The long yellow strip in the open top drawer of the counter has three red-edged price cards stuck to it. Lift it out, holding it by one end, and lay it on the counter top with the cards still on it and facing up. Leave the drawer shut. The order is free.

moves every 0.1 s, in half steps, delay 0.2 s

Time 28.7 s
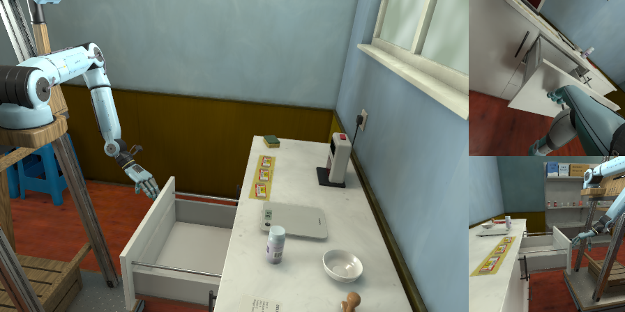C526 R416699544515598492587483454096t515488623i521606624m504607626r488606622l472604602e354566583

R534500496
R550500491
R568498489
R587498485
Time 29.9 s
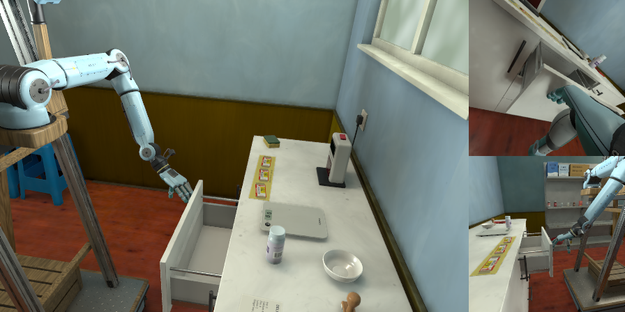C526 R456699539515599492587483454096t515488623i521604625m504607625r488606622l472604602e380570579

R624496482i501507498e539552481
R621496483e543552477
R618496482i501506498m499500500
R606496484m500499500
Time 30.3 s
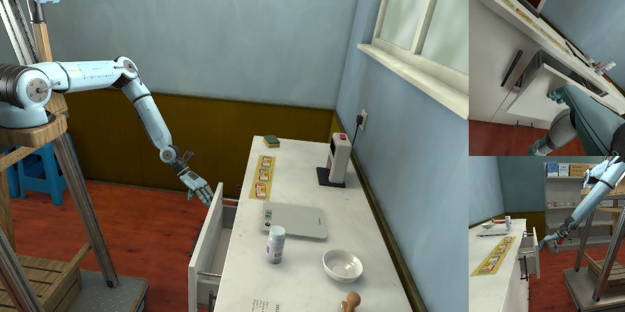C526 R478699536515599492587483454096t515488623i521605624m505608625r488606622l472604602e390577575

R593496486
R574498489i500504498
R557498491i500503498
R541498494i499500500
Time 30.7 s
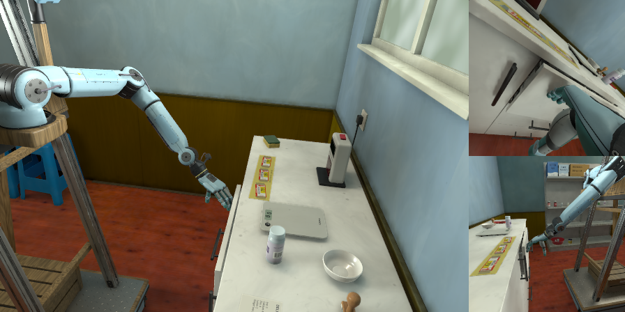C526 R496699533515599492587483454096t515488623i522606624m504607625r488606622l472604602e397586571

R531498497i500496502
R522498498i500494502
R514498497i500499501
hold
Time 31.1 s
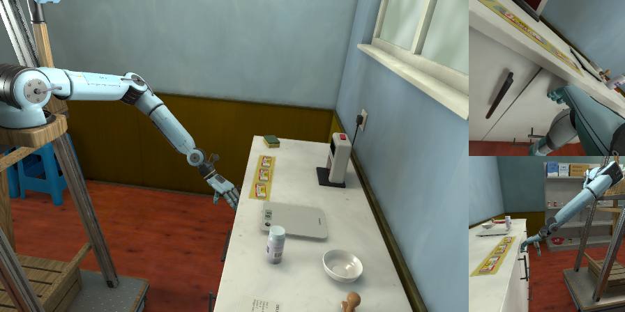C526 R504699533515599492587483454096t515488623i521605624m504607625r488606622l472604602e400591568

Ri500503499m500502500
Ri500505498
Ri500506498
Ri500508497m500504499
